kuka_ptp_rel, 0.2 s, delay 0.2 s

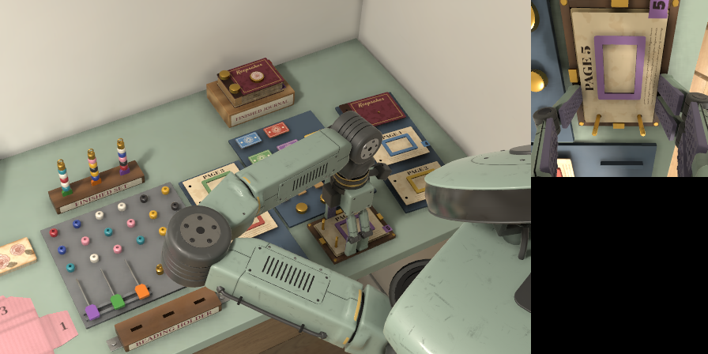R joints -29 102 87 129 78 85 11, 521 -221 23, 0 0 -100, -93 36 0, 80. Torso joints 618. Base. Camera -27 692 1328, 42 -52 -74, -76 -64 2

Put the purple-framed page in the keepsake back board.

PTP_REL {A1 0.07, A2 0.01, A3 0.00, A4 0.03, A5 -0.01, A6 -0.02, A7 -0.11}
GRIP(95.8)
